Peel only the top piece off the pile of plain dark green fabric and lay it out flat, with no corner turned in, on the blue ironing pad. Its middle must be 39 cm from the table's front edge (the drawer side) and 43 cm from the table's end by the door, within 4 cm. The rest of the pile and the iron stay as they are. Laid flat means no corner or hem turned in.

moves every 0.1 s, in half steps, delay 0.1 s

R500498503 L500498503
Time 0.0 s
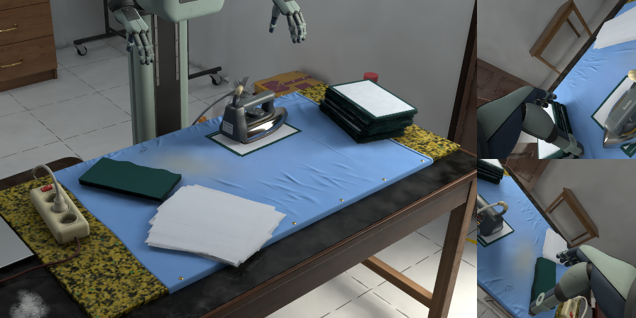C530 R444655653500600500564500423081t513490603i518589604m503590605r489590602e452566711 L537654693500600499437500577081t513510603i518411604m503411605r489410602e530568770

Rm500499500
Ri498500500m500484499r500491501
Ri496500500m500463488r500464495
Ri496500500m501452468r502446473
Ri497500500m502463463r502455456
Rm502483472r502478460
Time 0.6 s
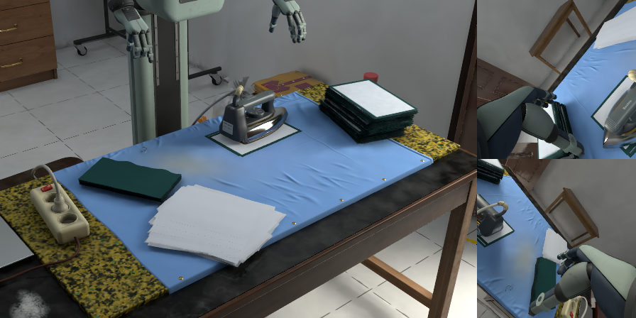C530 R444655653500600500564501423063t513490603i514589604m504541578r491537579e452566711 L537654693500600499437500577081t513510603i518411604m503411605r489410602e530568770

Rr501496477
Rm500498494
Rm500500496r500501497
R504504487500508500500t500503501i500497501 L501498504
R512514463500520500500t500507501i500493501r500500499 L504494507
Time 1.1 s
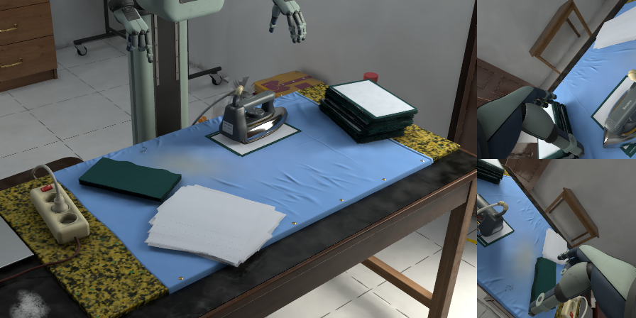C530 R444655653500600500563501422060t513489603i513589604m505536564r492534556e452566711 L537654693500600499437500577081t513510603i518411604m503411605r489410602e530568770

R519520445500530500500t500510501i500490501 L513488513
R522522439499534499500t500511500i500490500 L518482519
R520522438497534500500t500511500i500490500 L521476527
R519522439497534500500t500511500i500490500 L525472531
R520522438499536499500t500511500i500489500 L528468534
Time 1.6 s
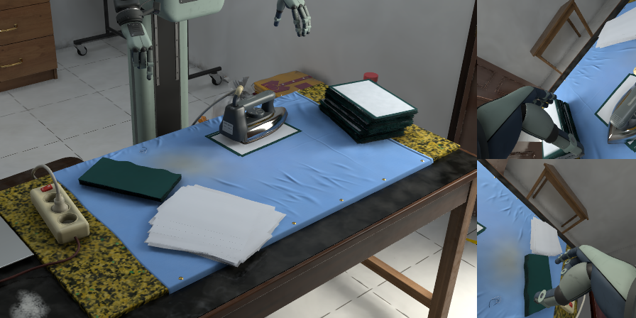C530 R449662636500600500536500407037t513505604i513573605m505537563r492534555e463575705 L542649698500600499437501577081t513510603i518411604m503411605r489410602e532566777

R520522435499536499500t500511500i500489500 L531466534
R520524435499536501500t500510500i500489500 L532464536
R520524435499536501500t500509500i500495500 L532464536
R520524435499536499500t500502500i500496500e527550473 L531464534
R519524436499536499500t500503500i499497500 L528468534
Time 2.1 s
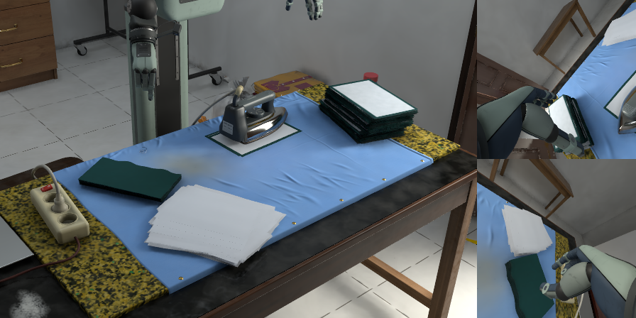C530 R454668620500600500507500400017t513519605i513560605m505537563r492534555e469583700 L550641706500600499437501577081t513510603i518411604m503411605r489410602e536563787

R517524435499536501500t500503499i500496499m500500499 L527472530
R519524434499538501500t501514497i501486497m500500497r500500498 L522474526e518502530
R519524434499538499500t500501500i500499500m500499500r500500501 L517478520e521508521
R520524435499536499500t500506499i500495499m500500499r500500499 L510486513e520508511
R512516452497526500500t499494501i499507501m500500502r500500501 L504492507e513506504
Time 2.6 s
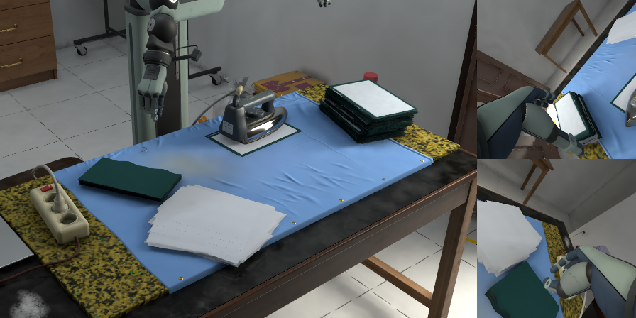C530 R460675600500600500470500404007t513525604i513553604m505536562r492533555e471598689 L556634712500600499437501578081t513510603i518411604m503411605r489410602e540563798

R504506479i499505501m500500501
R500498497 L499498504
R500496503500500500500
hold
hold
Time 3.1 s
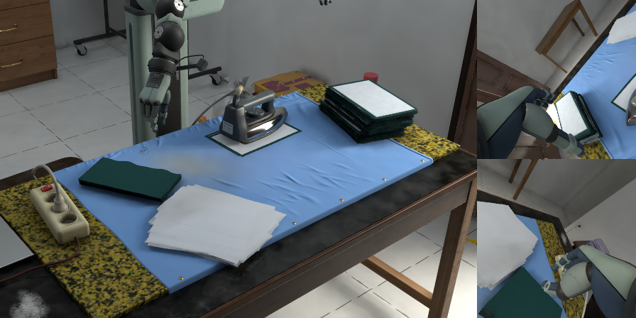C530 R461676597500600499465499406013t512521604i512558605m505536563r492534555e470601687 L556634713500600499437501577081t513510603i518411604m503411605r489410602e541563798

hold
R499502501 L499504501
R497514503e499518499 L499516501e501518496
R499530504e500536500 L499530501e501534496
R500544503e501548499 L500544503e501544496
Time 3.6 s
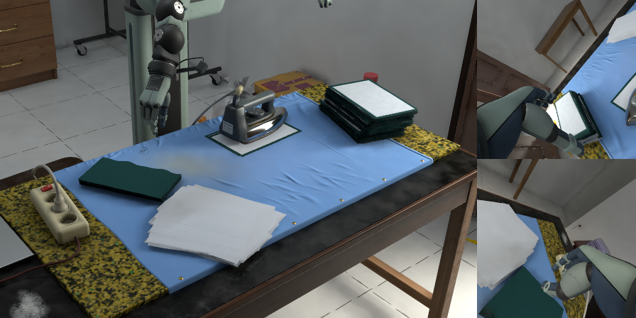C530 R461680597500600499465499406014t512521604i512558605m505536563r492534555e470604687 L556638713500600499437501577081t513510603i518411604m503411605r489410602e541567798

R501552501e501552496 L500552503e504546493
R499548501e499548496 L499548501e503546494
R499542501e499546499 L499542501e501544496
R499540501e500546497 L499542501e501544496
R500540503e500546497 L500542503e501544496
